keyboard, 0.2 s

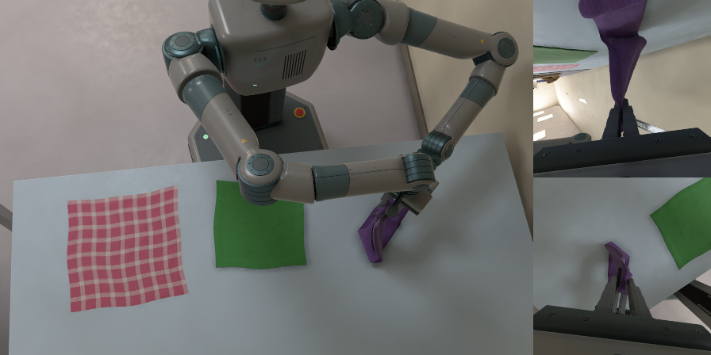R 366 1428 441, 0 100 0, -77 0 64, 25. L 354 1460 428, -65 2 -76, 76 1 -65, 5. Base. Camera 2430, 3 94 34, 100 -3 0

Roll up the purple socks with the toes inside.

R> d1 r19 s12 z7 L> f1 x5
